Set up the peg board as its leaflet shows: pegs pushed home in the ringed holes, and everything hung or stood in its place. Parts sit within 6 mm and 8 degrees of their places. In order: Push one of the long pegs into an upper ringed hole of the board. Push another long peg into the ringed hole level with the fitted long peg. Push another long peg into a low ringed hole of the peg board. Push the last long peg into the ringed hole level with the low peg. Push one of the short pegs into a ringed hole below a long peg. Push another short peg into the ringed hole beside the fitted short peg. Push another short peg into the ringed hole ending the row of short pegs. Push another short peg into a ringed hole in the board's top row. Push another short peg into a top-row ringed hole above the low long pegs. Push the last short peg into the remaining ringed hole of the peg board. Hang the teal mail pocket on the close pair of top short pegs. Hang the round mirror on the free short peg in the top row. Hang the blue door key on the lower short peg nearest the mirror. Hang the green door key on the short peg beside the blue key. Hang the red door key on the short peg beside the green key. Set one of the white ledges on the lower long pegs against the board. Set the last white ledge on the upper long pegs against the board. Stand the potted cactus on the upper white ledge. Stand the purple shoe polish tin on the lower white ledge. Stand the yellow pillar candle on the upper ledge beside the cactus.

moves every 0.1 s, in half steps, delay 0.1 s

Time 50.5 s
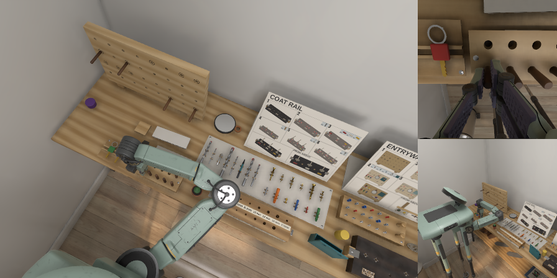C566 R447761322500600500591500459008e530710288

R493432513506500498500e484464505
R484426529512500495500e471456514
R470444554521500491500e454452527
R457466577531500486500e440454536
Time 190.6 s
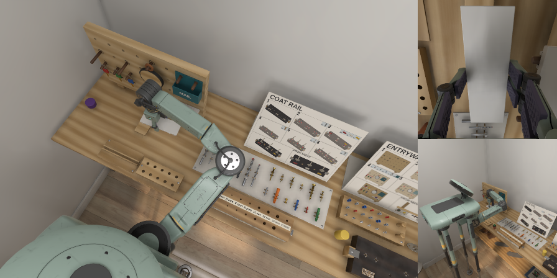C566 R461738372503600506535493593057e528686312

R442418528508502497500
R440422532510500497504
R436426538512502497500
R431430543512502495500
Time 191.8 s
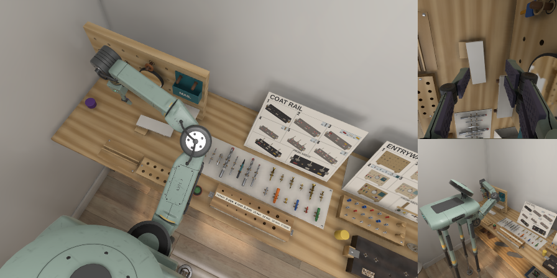C566 R440714384507598516537482591053e506675321

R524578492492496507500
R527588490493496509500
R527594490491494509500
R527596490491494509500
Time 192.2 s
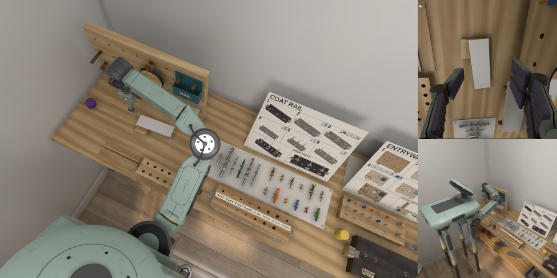C566 R445731382502599512535488593069e516685320

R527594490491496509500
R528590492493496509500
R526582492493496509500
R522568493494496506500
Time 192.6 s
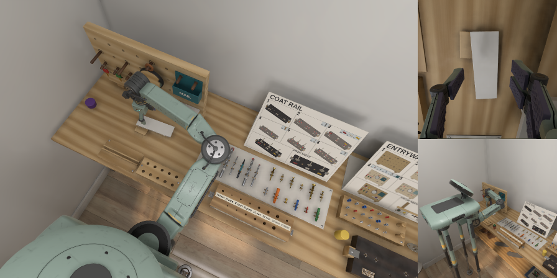C566 R451750380495600505532496595069e524697319

R514546495496496504500
R508524497498498502500
hold
hold
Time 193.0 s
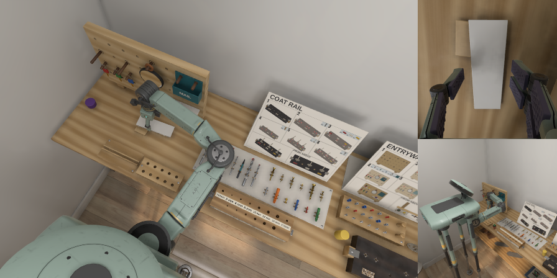C566 R453759380492600503530500595069e526701318

hold
hold
R498512500
R496526500
R496536500
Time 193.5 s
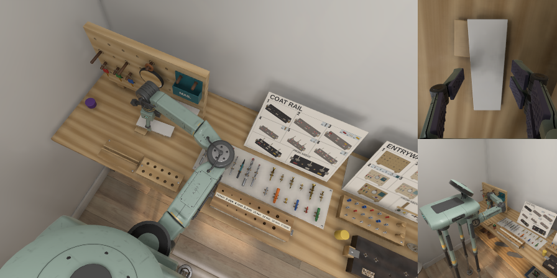C566 R453761380492600503530500595069e526702318

R498538500
R498532500
R498524500
hold
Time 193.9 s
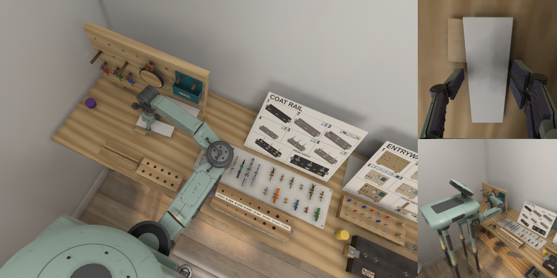C566 R453768380492600503530500595069e526705319

R500504500
hold
R500500500500500500481
hold
hold
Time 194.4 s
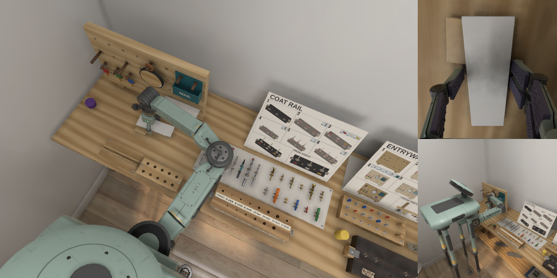C566 R453768380492600503530500595066e526705319

hold
hold
hold
hold
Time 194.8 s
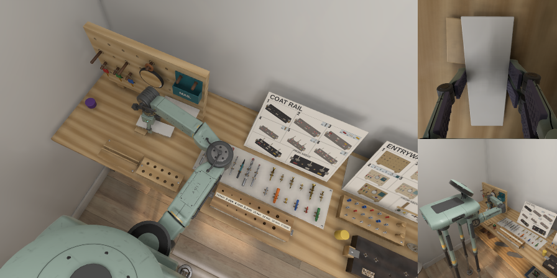C566 R453768380492600503530500595057e526705319

R500500500498500500504
hold
R500500500500500500500
hold
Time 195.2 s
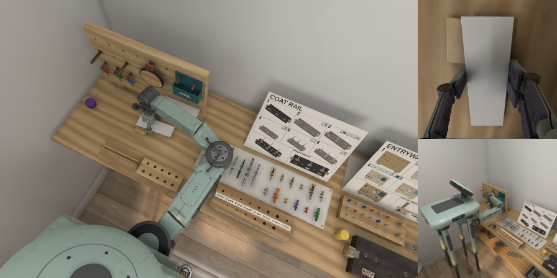C566 R453768380492600502530501595057e526705319

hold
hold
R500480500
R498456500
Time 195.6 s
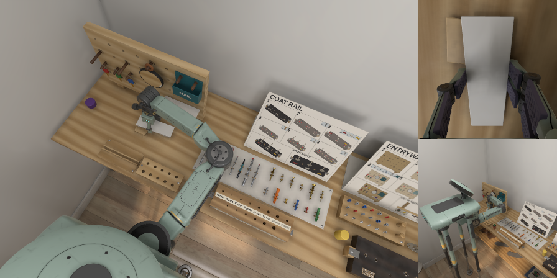C566 R453767380492600502530500595057e526705319

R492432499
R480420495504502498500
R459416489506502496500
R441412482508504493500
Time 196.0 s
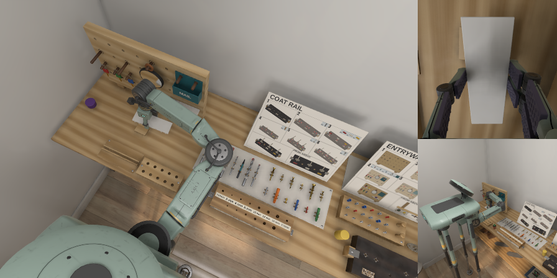C566 R448751379494600505531497595058e523696319

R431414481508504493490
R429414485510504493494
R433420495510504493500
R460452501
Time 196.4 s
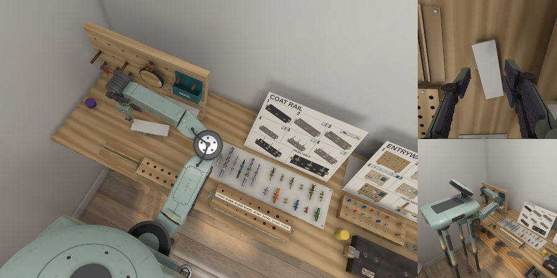C566 R434733376499599512534489594050e511684322

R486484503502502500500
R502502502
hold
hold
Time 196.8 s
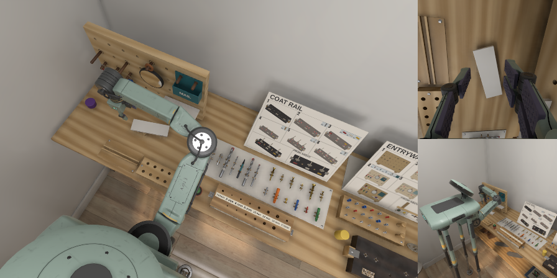C566 R432731376499599512535489593050e510683323

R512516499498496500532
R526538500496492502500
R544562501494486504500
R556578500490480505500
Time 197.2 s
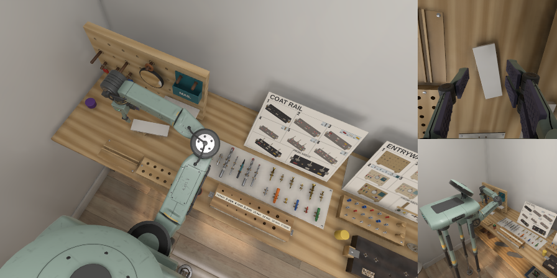C566 R437738376497599510529491595062e515687322

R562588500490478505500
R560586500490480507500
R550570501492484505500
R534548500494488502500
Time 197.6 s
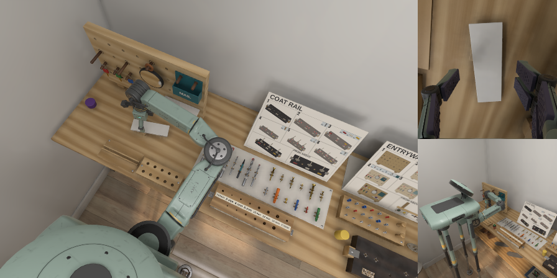C566 R449756376492600502516499599082e525699319

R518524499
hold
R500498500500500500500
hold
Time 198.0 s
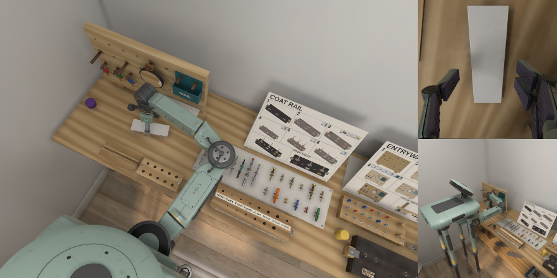C566 R452759376492600501513500599082e526701318

R500502502
R498514502
R496526500
R494536500
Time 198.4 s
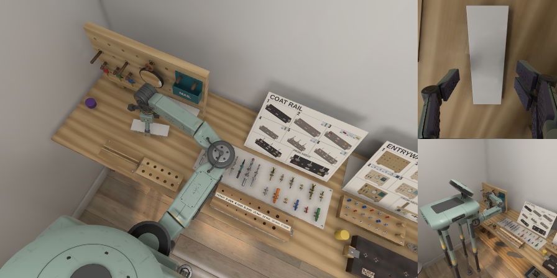C566 R451761376492600501513500599082e526702318

R496538500
R498532500
R498522500
R498512500
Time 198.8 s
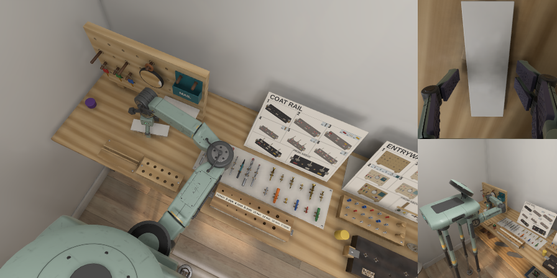C566 R450768376492600501513500599082e526705319

hold
R500500500
R500500500500500500468
hold
hold
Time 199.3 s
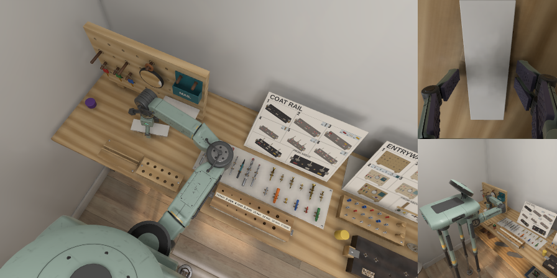C566 R450769376492600501513500599077e526706319

hold
hold
hold
hold
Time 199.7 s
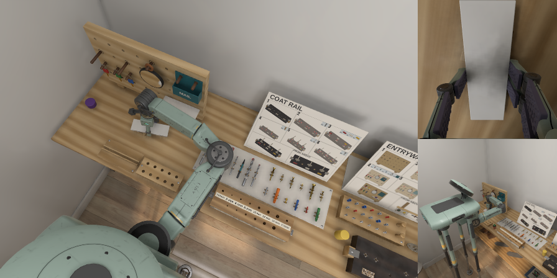C566 R450769376492600501513500599057e526706319

hold
R500500500500500500504
hold
hold
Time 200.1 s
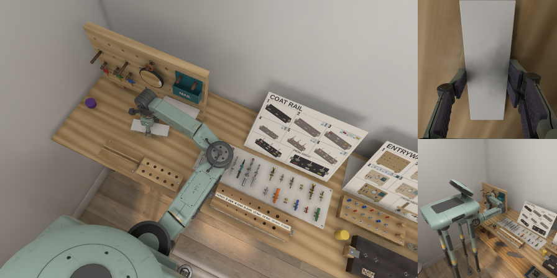C566 R450769376492600501513500599057e526706319

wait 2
R500480500
R500458500
R494434500502500500500
R484418499504502500500
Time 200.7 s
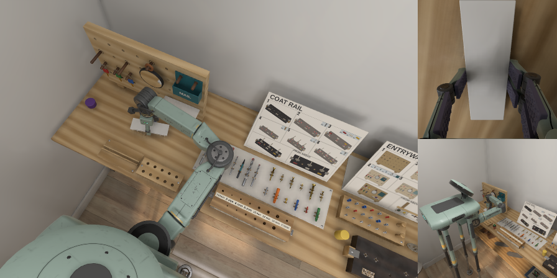C566 R450763376492600501513500599057e525702319

R466410496506506498500
R450410495508508495500
R440408496510508495500
R436408496510508495500
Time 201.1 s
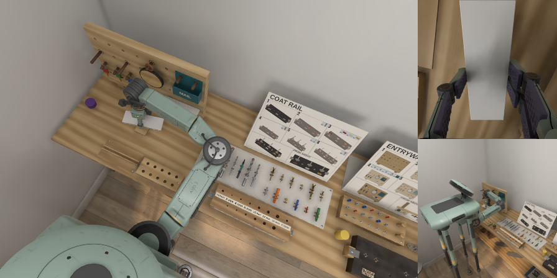C566 R442744376494600506517495598057e518690321

R436410502512508495500
R437412510512510495500
R435414522512510495500
R436420538514512493500
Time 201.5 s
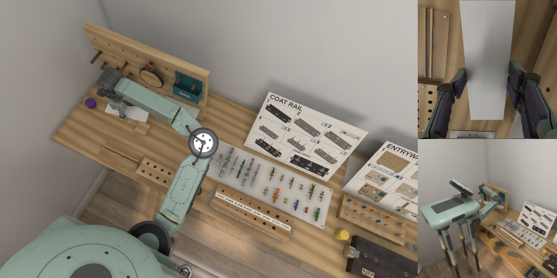C566 R429725377499599514523486596057e504679323

R440428556516512493500
R445436570516512493500
R451446581516512493500
R456454589515512491500
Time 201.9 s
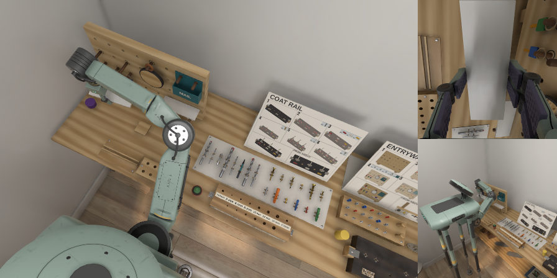C566 R416710389505597523531476592057e483672326

R460464593515512491500
R464468595516510493500
R473478578514508495500
R484488557512506495500
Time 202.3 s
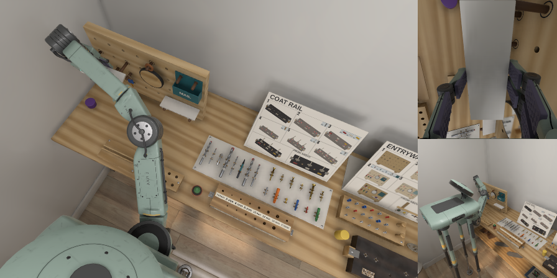C566 R408702408512594531536467587057e456674326

R494496530
hold
R502500504
hold
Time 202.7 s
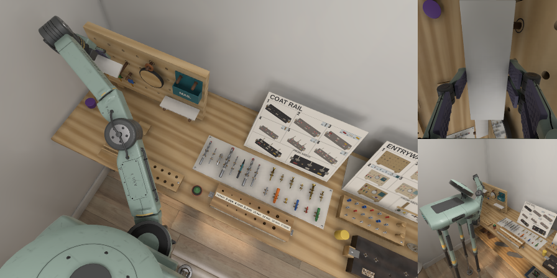C566 R407701413515593534537463585057e450675325

hold
hold
hold
R505514510500502498500
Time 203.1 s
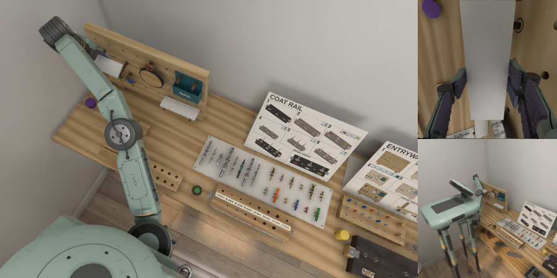C566 R407701413515593534537463585057e450676325

R507526520500502496500
R505532518
R501526508
R500514502
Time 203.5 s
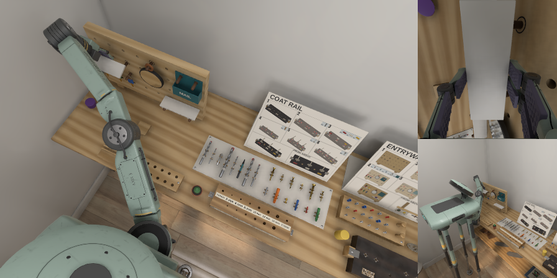C566 R408707416517592534538462585057e448679326

hold
hold
hold
R500498498500500500510
R500500498500500500509
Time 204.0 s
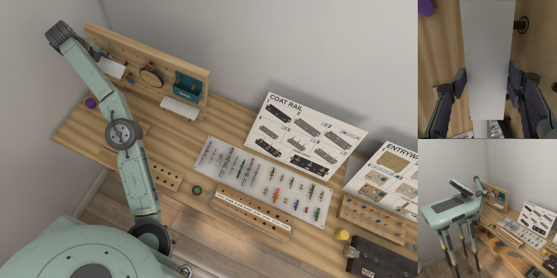C566 R408708416517593534538462585057e449679326

R500500500
hold
R500500500
R500496498504500498500
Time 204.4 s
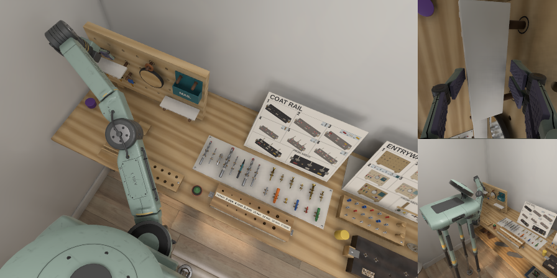C566 R408708416517593534538462585066e449679326

R500490498508500497500
R498484496512500497500
R498482494514500495500
R497486492514500495500
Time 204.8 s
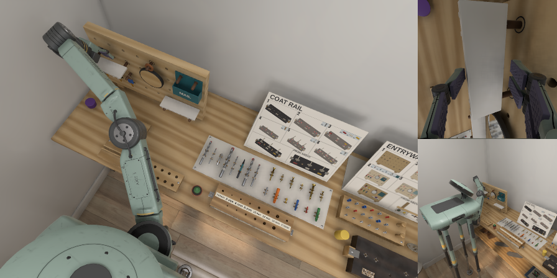C566 R408705415519590540537456582066e455676326

R498490496510500497470
R502496504
R505502510502500500500
R505506514
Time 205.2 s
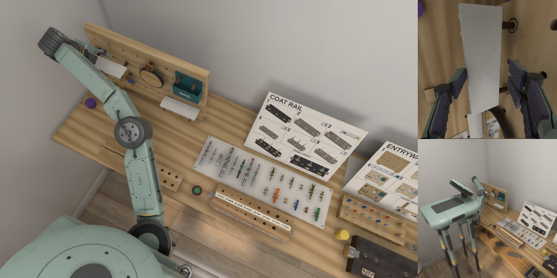C566 R408703415520587545536450579055e457674326

R505506514
R505506514
R505504512
R505502508
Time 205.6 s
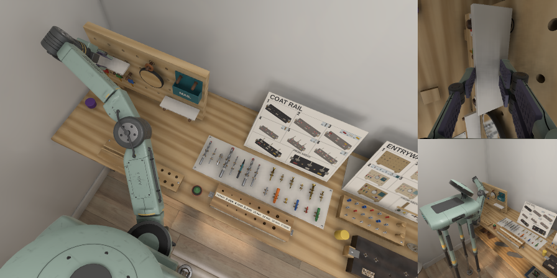C566 R409705418520587546536450579036e455676326

hold
hold
hold
R495486486
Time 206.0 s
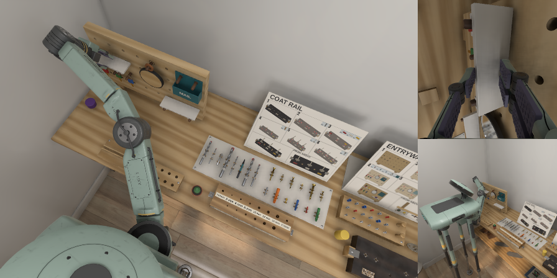C566 R409705419520587546536450579036e455676326

R490472471500498500536
R498468444500496504500e554474498
R513476423499496508500e596482503
R538492409497494512500e633498507
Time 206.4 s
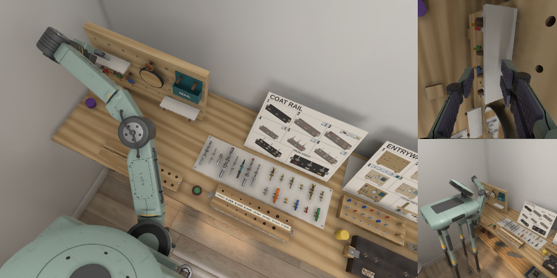C566 R409700408517587546535451580047e467672326

R552506404497492516500e646508500
R560516404497492518500e647510486
R559518402497492518500e639512475
R559518402495492518500e626518469
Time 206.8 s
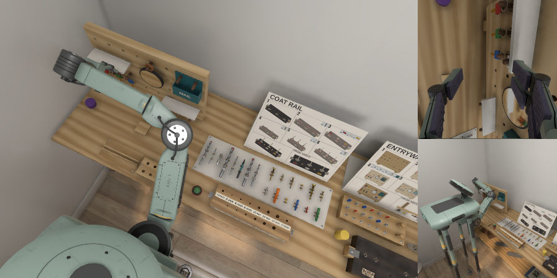C566 R420702388504588547536455582072e497673323

R560518404495492516500e618526464
R564518407495492516500
R568518407495492516500
R568516409495492514500
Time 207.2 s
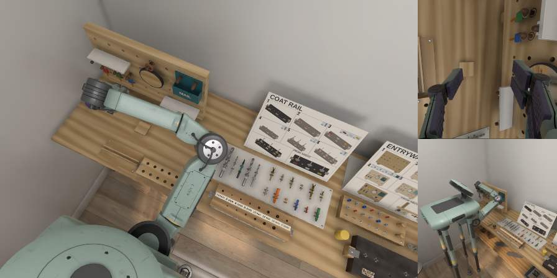C566 R433705368490588546536460584072e521679314

R570516409495492514500
R570516411495492514500e595546429
R572518413495492514500
R574516413495492512500
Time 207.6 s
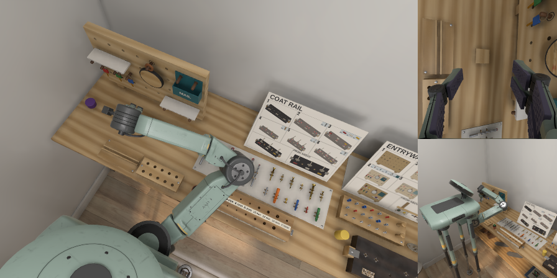C566 R448708349479587544535465587072e542689299

R574516415495492512500
R577520417495494512500
R581524418493492515500
R581530422493492515500
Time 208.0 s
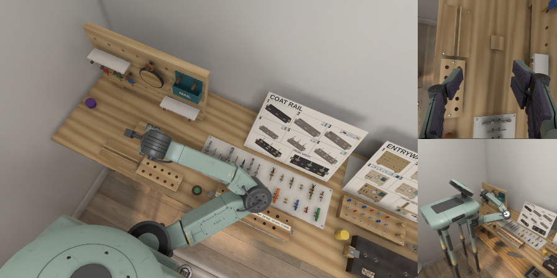C566 R464712331468586540534470589072e556707280

R579536428493492517500e531628402
R582544432493490517500e515638397
R582552438491488519500e502626380
R582558444491488519500e489608364
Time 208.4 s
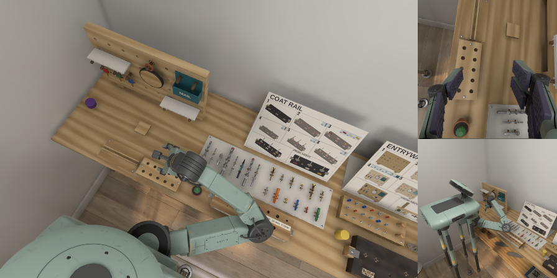C566 R481721317455582535531478593072e560734257

R581562448491490519500e478588357
R579566457491490519500e469562362
R578570463489488519500e467538370
R578576467489488521500e464520382
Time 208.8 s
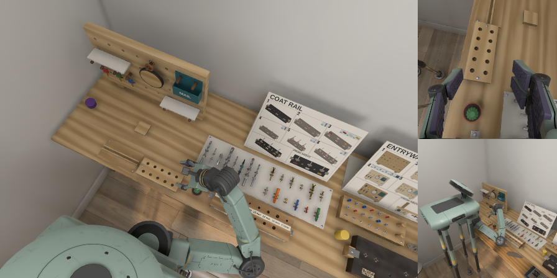C566 R497735307441576525525488596072e554749228

R576578471491488519500e469502402
R574580475491488519500e475496426
R570576475491490517500e484486445
R557562480493492513500e493476462
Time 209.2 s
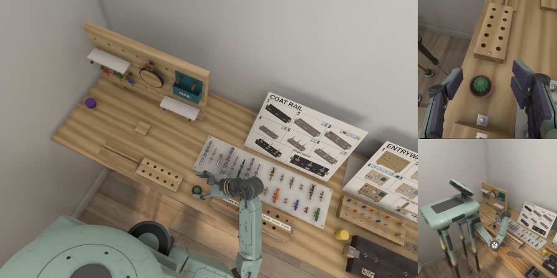C566 R513752301428567515518497598072e548750211

R539542487495494508500e502470476
R522522495e503478488
Re502492496
R500500500
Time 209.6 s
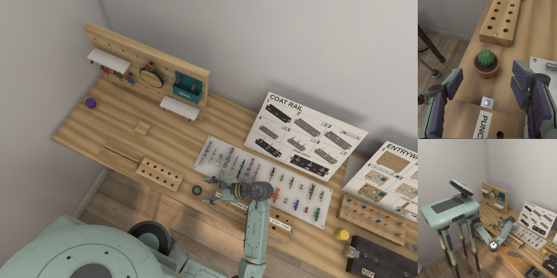C566 R518758300424564512516500599072e548746208

hold
R498502500
R488512501
R474526500
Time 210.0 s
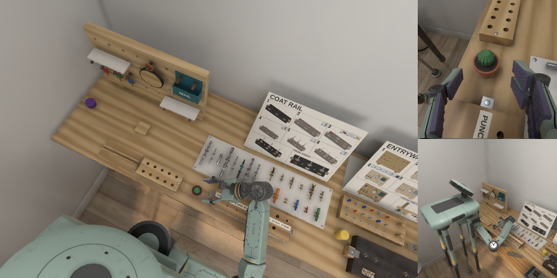C566 R517759300425565512516500599072e548747208

R462534503
R458536505
R464530504
R476520504
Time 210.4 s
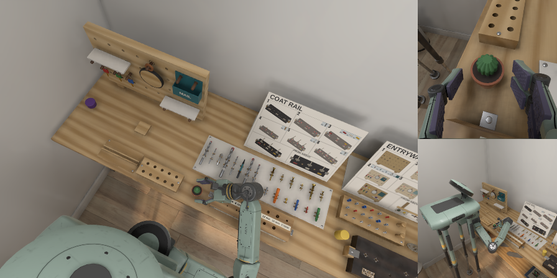C566 R509766300425565512516500599072e545752207

R488510503502500500500
hold
hold
R500500500500500500472
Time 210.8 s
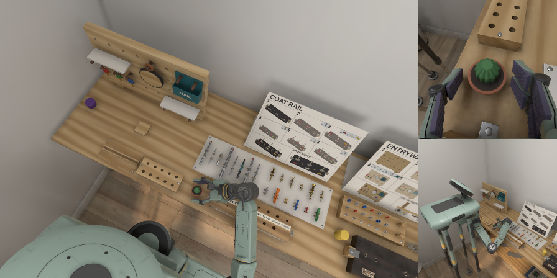C566 R508767301425565512516499599072e544753207

hold
hold
hold
hold
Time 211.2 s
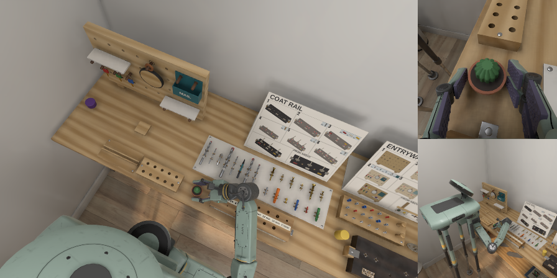C566 R508767301425565512516499599050e544753207

hold
hold
hold
R500480498
R498458500
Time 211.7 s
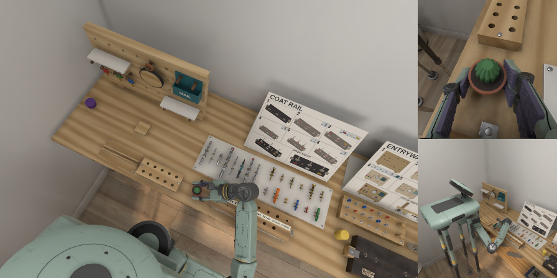C566 R508766301425565512516500599046e544752207

R491436509500504500500
R477424522500510502500
R457428539500518502500
R440432556500526500500
